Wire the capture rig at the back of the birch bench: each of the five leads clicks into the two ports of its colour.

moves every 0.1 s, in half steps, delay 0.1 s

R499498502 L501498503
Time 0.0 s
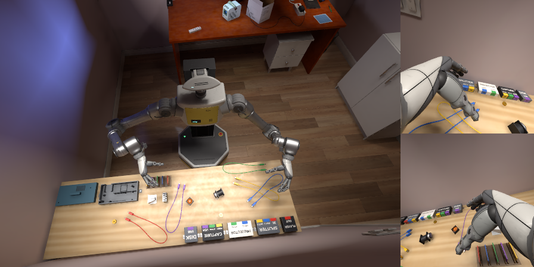C563 R432768317574565485478502402104t509490633i525612635m507613635r489613631e344778402 L599774308434564461457510590103t509510633i525388635m507387635r489387631e625814408

Li499500500m500502500
Li497500500m499521498r499511501
R501498503 Li494500500m498547484r499545493
Li493500500m500558458r500563468
Lm501540454r501552444
Lm502516468r502523451
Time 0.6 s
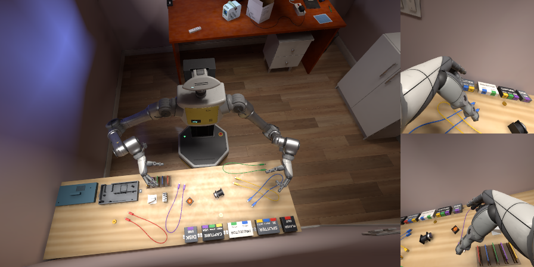C563 R432768317574565485478502402104t509490633i525612635m507613635r489613631e344777402 L599774308434564461457510590081t509510633i519388634m505437617r487434622e625814408

Lm501504488
Lm500501493r500500492
Lt500498501i499501500m500500495
R484494505501508503500 L499496502t501494501i499504501
R459490507503518504500 L499492502t501491501i499507501
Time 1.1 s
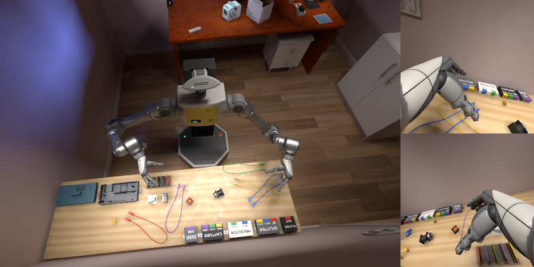C563 R432768317574565485478502402104t509490633i525612635m507613635r489613631e344777402 L599774308434564461457510590072t509510633i517390635m506453581r489457572e625814408

R439484512504528505500 Lt501490500i500507499
R423482515505534507500 Li500505499
R413478514507540508500 Li500503498
R404476513507544508500 Lt500498498i500504499
R398474515508548511500 Lt501494500i500508500
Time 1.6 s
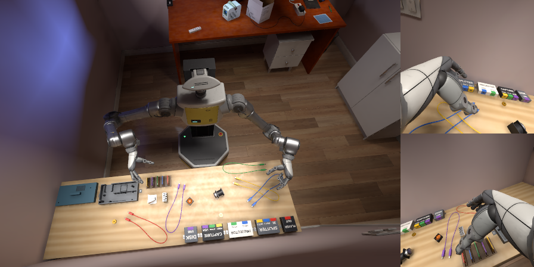C563 R412763319563570467450504414104t509490633i525612635m507613635r489613631e341770412 L599774309433564461457510590054t511498634i516402635m507453580r489457572e625814408

R396474516508550511500 Lt501491500i500510500
R397474514508550511500 Lt502490500i500511500
R398476515508548511500 Lt502489500i500510500
R404476513508546511500 Lt502489500i500510500
R409478512509542509500 Lt501491500i500511500
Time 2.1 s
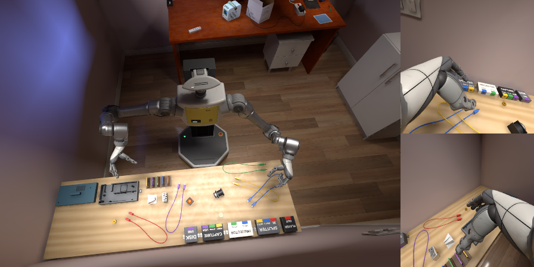C563 R383757322538577449417503444104t509490633i525612635m506613635r489613631e339762421 L598774308434564461457510590033t513484634i516417635m507453580r489457572e625814408

R422480509507538508500 Lt501493500i500511500
R433482509507534508500 Lt501493500
R455488507503522506500 Lt501492501i500505500
R480494503503510504500 Lt501491501i500504500
R495498502 Lt500499500i501505499r500500499
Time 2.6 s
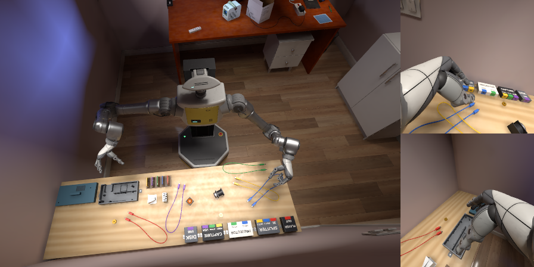C563 R366754323519581445405500467104t509490633i525612635m506613635r489613631e338755422 L598774308434564461457510590015t515473634i516429636m507453580r489457572e625814408

Lt500493497i501511497m500500498r500500497
Lt501497500i500501500m500500501r501500500
Lt500494499i500502500m500500499r501500500
Lt501491498i501506498m500500497r500499498
Lt500501501i500497501m500500501r500500501
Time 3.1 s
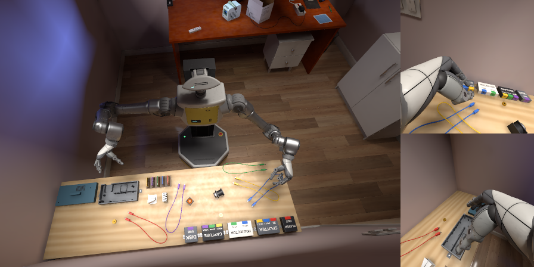C563 R365754323518582446405500469104t509490633i525612635m506613635r489613631e338754422 L598774308434564461457510590003t516464634i517436635m507453579r490457571e625814408

L501498503i499494501m500500502
R501496503 L501496503
Lt500502500
hold
hold
hold
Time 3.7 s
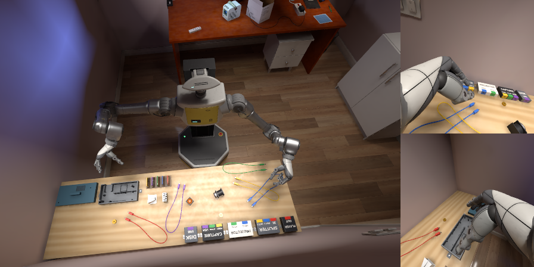C563 R365753323518582446405500469104t509490633i525612635m506613635r489613631e338754422 L598773308434564461457510590007t516466634i517433635m507453581r490457572e625814408

hold
L502496501496500498500
L503490495492500493500
L502480483487500491500
L503470474479500484500e505488487
R501500503 L502460467472500476500e508484486
L501450464466500470500e505484482
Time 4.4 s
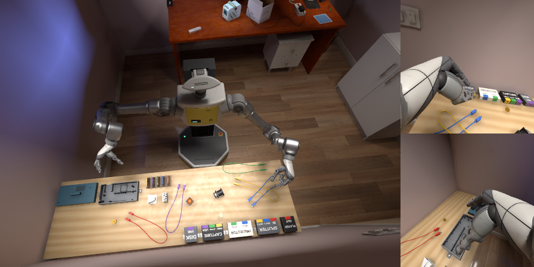C563 R365753323518582446405500469104t509490633i525612635m506613635r489613631e338754422 L599769305438565455458522588007t516466634i517433635m507453581r490457572e625812406

L500438459459498462500e504484477
R501498503 L496426457453498453500e505482475
L490414460446500445500e506478473
L481404464440498439500e504478472
L473400469437496436500e504476472
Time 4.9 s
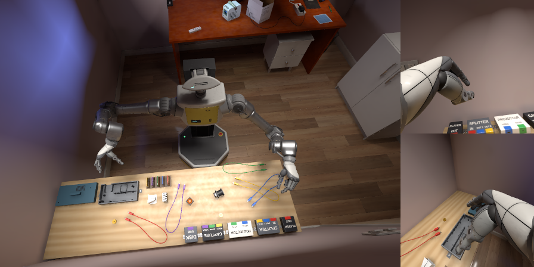C563 R365753323518582446405500469104t509490633i525612635m506613635r489613631e338754422 L599752292464562430476567571007t516466634i517433635m507453581r490457572e628806400

L468404475437496436500e506476476
L464420482441498442500e507478483
L461448488445502454500e507484495
L457482490456510464500e511488506
L448520492467518461500e514486512
